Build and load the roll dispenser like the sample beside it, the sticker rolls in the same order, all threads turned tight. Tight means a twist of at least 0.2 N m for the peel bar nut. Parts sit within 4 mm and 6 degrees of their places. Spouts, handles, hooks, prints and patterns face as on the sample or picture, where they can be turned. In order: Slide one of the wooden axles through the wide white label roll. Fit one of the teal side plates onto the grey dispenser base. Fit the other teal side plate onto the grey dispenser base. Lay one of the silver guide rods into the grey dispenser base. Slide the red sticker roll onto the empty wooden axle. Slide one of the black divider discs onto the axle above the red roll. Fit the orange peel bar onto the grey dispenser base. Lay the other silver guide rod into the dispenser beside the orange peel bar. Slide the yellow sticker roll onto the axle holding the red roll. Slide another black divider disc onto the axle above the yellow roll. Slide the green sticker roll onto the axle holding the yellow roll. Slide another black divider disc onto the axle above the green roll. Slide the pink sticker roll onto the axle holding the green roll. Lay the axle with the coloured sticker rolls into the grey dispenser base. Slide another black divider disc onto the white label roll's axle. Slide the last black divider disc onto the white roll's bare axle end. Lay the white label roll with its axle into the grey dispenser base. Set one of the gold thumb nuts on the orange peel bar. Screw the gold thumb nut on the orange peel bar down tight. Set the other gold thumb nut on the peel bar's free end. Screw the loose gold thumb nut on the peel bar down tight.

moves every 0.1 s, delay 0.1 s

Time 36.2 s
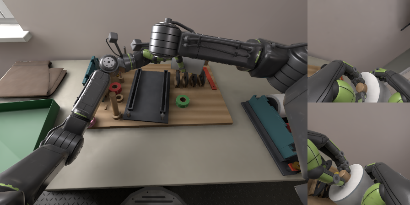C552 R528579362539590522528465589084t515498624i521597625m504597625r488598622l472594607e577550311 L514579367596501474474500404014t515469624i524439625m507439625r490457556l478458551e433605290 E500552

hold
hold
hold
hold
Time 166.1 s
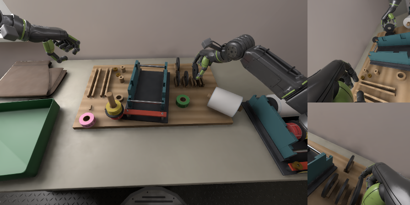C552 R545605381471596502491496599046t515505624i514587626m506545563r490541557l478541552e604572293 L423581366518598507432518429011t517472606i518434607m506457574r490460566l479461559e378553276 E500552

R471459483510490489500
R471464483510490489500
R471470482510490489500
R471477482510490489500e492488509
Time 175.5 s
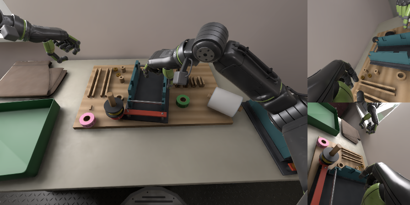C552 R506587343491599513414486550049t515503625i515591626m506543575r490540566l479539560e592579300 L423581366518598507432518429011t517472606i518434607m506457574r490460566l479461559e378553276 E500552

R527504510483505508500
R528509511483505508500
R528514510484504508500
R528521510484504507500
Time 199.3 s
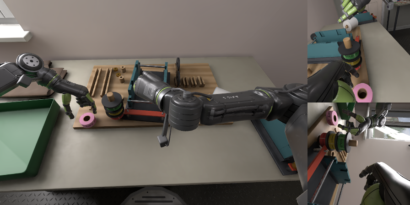C552 R500590339513559580406483529056t515498624i515595625m506544574r490540565l478539559e589571304 L432616328513590457404499470046t515496625i515412626m506457573r490460566l479461559e379564274 E500552

R554492517485505509500e551482466
R555492517485505509500e546481463
R555492518485505509500e539480463
R554492517485505510500e531481465 Ll500500499
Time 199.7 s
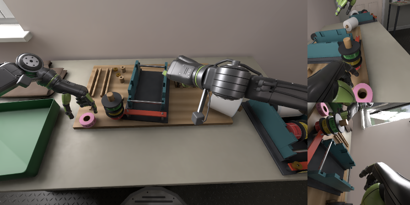C552 R526587347509579561412478541056t515498624i515595625m506544574r490540566l478539560e616561285 L432616328513590457405499470048t515497625i515410626m506457574r490460567l479461560e378564274 E500552

R554492517485505510500
R555493517485505509500
R554492517485505509500
R554493517485505510500
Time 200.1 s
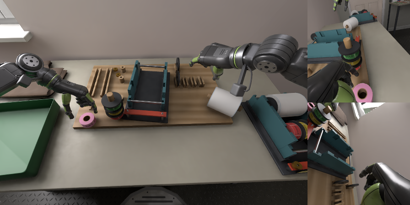C552 R546585354502590544417477551056t515498624i515595625m506544574r490540566l478539560e624556275 L432616328513590457405499470048t515497625i515410626m506457574r490460567l478461559e378564274 E500552

R553494517485505510500
R554494517484505509500
R553494517485505509500
R552493517486505509500
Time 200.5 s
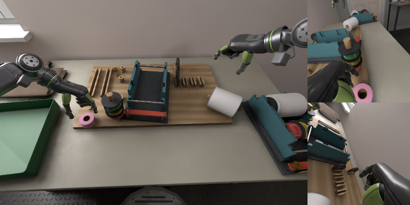C552 R572583362490598520426479564056t515498624i515595625m506544574r490540566l478539560e626555271 L432616328512590458405499470048t515497625i515410626m506457574r490460567l478461559e378564274 E500552

R545494514487504508500
R533495510490503506500e493494513
R519497506495502503500e495496508
R508497501
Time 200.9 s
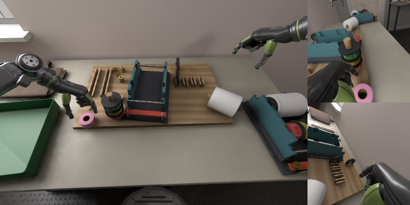C552 R587581367481598506431483570056t515498624i515595625m506544574r490540566l478539560e623553276 L432616328512590457405499470048t515497625i515410626m506457574r490460567l478461559e378564274 E500552

hold
R500500499
hold
R500499499499500500500
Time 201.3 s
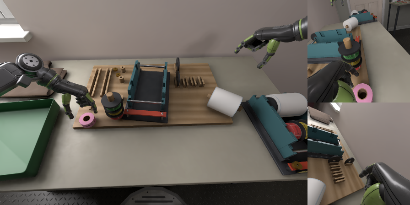C552 R587581367482598506431483570056t515498624i515595625m506544574r490540566l478539560e623554276 L432616328512590458405499470048t515497625i515410626m506457574r490460567l478461559e378564274 E500552

R500499499
hold
L500500499
hold
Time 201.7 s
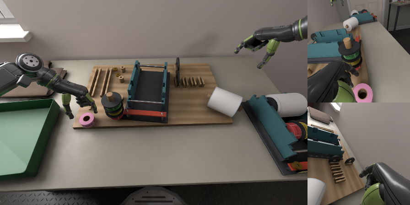C552 R587581367482598505431483570056t515498624i515595625m506544574r490540566l478539560e623554277 L432616328512590457405499470048t515497625i515410626m506457574r490460567l478461559e378564274 E500552

hold
L500499500
L500500500
L499505499501500499500
L499512499
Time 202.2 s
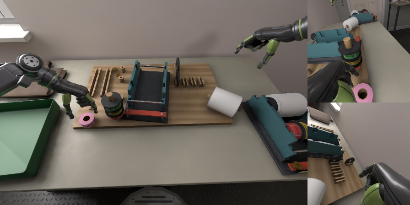C552 R587581367482598505431483570056t515498624i515595625m506544574r490540566l478539560e623554277 L432617328513590458405499470048t515497625i515410626m506457574r490460567l478461559e378565274 E500552

L499517500
L499519499
L499516499
L500511499
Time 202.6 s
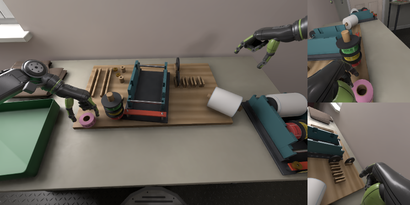C552 R587581367482598505431483570056t515498624i515595625m506544574r490540566l478539560e623554277 L432624328513590458405500470048t515497625i515410626m506457574r490460567l478461559e379568275 E500552

L500505499501500500500
hold
hold
hold
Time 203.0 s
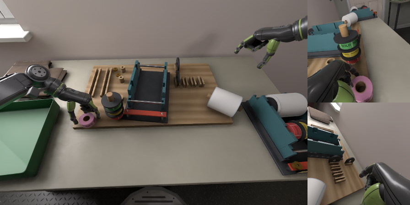C552 R587581367482598505431483570056t515498624i515595625m506544574r490540566l478539560e623554277 L432626328513590459405500470048t515497625i515410626m506457574r490460567l478461559e379568275 E500552

Lt500496500i500503500
hold
Li500503500
Lt500497500i500503500
Lt500497500i500503500
Lt500497500i500503500
Lt500497500i500503500
Lt500497500i500504500
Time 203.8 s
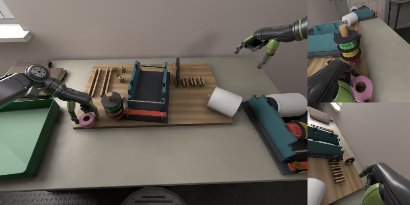C552 R587581367482598505431483570056t515498624i515595625m506544574r490540566l478539560e623554277 L432626328513590459405500470037t515490625i515417626m506457574r490460567l478461559e379568275 E500552

Lt500497500i500504500
Lt500497500i500504500
Lt500498500i500503500r500500499
Lt500490499i500510499m500500498r500500497l501499498
Lt501482498i501517498m500500497
Lt501480497i502519497m500500497r500500497l501500497
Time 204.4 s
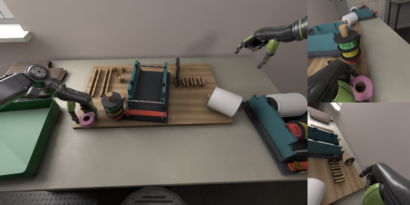C552 R587581367482598505431483570056t515498624i515595625m506544574r490540566l478539560e623554277 L432626328513590459405500470034t515487625i515420626m506456573r490460564l479460558e379568275 E500552

Lt501478496i502522496m500500497r500500497l500500498
Lm500500497r500500497l500500498
Lm500500497r500500497l500500498
Lt501479497m500500497r500500497l501499498
hold
